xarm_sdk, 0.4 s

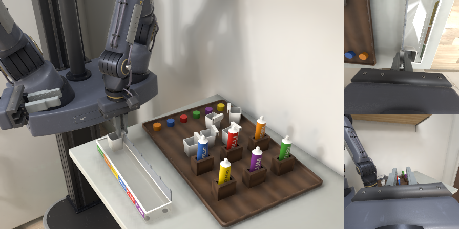R 416 -213 317, 42 90 15, 91 -42 0, 26. L 306 -10 76, 0 0 -100, -7 -100 0, 9. Base. Camera 1215 -419 782, -70 45 -55, 55 83 -2
right.set_servo_cartesian([416.5, -212.8, 317.3, 0.6, -81.2, -115.6])
right.set_gripper_position(198)
left.set_servo_cartesian([306.3, -10.0, 76.0, 179.7, 0.0, -3.8])
left.set_gripper_position(69)
base.move(0.0, 0.0, 0.0)

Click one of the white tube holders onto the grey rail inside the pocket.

right.set_servo_cartesian([417.8, -213.3, 317.8, 0.2, -81.2, -115.2])
left.set_servo_cartesian([306.6, -9.9, 79.9, 180.1, 0.0, -3.7])
left.set_gripper_position(0)
base.move(0.1, 0.1, 0.0)
